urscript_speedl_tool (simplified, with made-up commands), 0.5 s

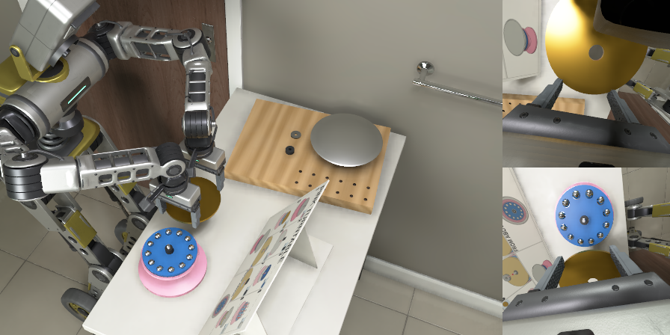R -184 1135 785, -1 100 -1, -89 0 45, 84. L -129 1135 896, 1 100 1, -90 0 44, 83. Base. Camera 1307, -1 77 64, 100 1 0

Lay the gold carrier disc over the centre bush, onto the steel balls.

right: speedl(in_tool([0.000, 0.000, 0.000, 0.00, 0.00, 0.00]), a=5)
right: rq_move(65)
left: speedl(in_tool([0.001, -0.001, 0.001, 0.00, 0.00, 0.00]), a=5)
left: rq_move(67)
set_base([-0.042, 0.007, -0.549])
